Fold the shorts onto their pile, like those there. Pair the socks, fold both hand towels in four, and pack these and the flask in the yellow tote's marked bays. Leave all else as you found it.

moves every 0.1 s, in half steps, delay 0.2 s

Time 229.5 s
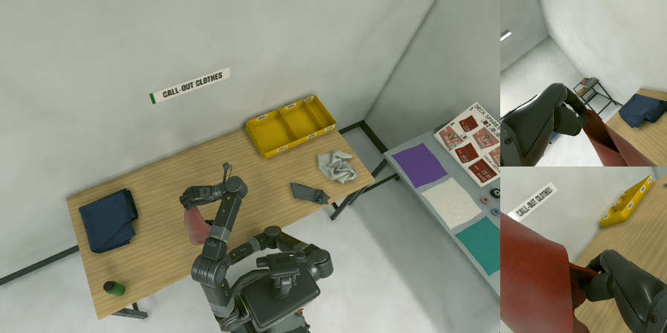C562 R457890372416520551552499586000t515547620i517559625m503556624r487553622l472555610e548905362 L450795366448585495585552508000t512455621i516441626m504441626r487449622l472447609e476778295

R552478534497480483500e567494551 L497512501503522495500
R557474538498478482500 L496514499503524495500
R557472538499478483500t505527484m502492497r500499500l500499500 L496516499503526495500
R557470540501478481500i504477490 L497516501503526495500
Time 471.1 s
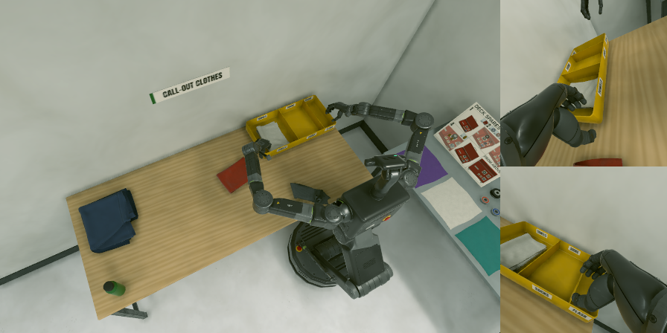C562 R638883540465594497448483584044t515517624i521576625m504576626r487576621l473578609e741833493 L537899483512599506442512419055t515488624i521418625m504418625r487418621l472415609e529853387

L497504479504528505500
L498504482502526504500t500501500m500499500l500499500
L498502484501520503500
L501502488501516503500
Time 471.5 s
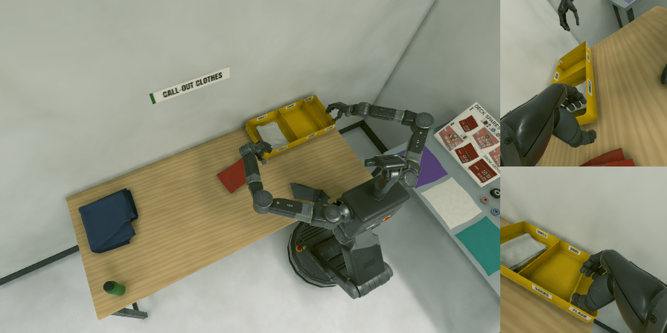C562 R638883540465594497448483584044t515517624i521576625m504576626r487576621l473578609e741833493 L537901479509599506424511436057t515489624i521417625m504417625r487416621l472414609e529854388

hold
L502498497
hold
hold
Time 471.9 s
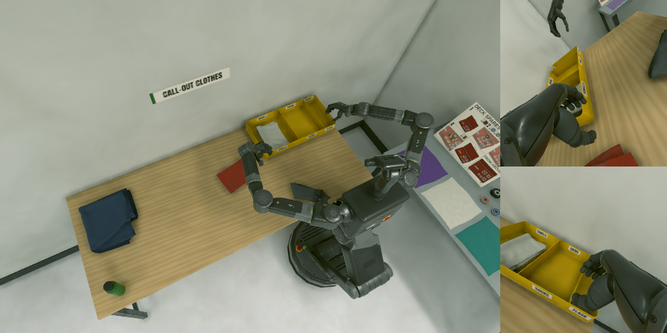C562 R638883540465594497448483584044t515517624i521576625m504576626r487576621l473578609e741833493 L536902478509599506421511440057t515489624i521417625m504417625r487416621l472414609e529855388

hold
B500505500
B500515500
B500526501
B499537501
B499546501
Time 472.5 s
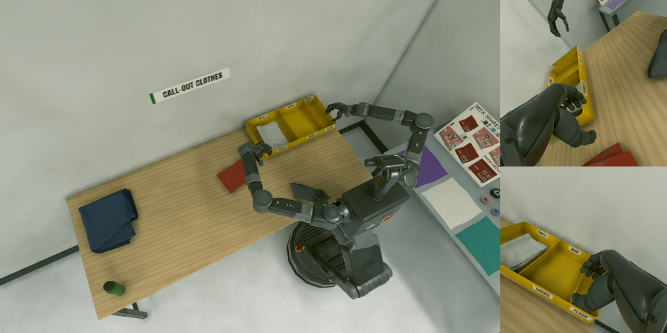C562 R634883538465594497448483584044t515517624i521576625m504576626r487576621l473578609e735833490 L532901476508599506421510440057t515489624i521417625m504417625r487416621l472414609e524855386

B499552501
B499558502
B499562502
B499562501
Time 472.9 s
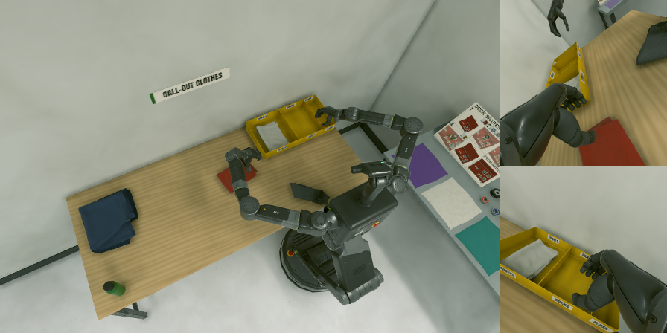C562 R612883527465594497447483583044t515517624i521576625m504576626r487576621l473578609e715833480 L511901464509599506421510439057t515489624i521417625m504417625r487416621l472414609e504855375

B498560501
B498557502
B499553502
B500546501
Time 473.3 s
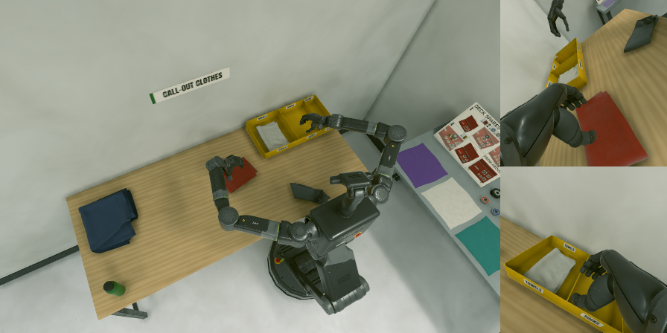C562 R588883514465594497447483583044t515517624i521576625m504576626r487576621l473578609e692833467 L487902451509599506422511439057t515489624i521417625m504417625r487416621l472414609e481855361

B499537501
B499527501
B500517500
hold
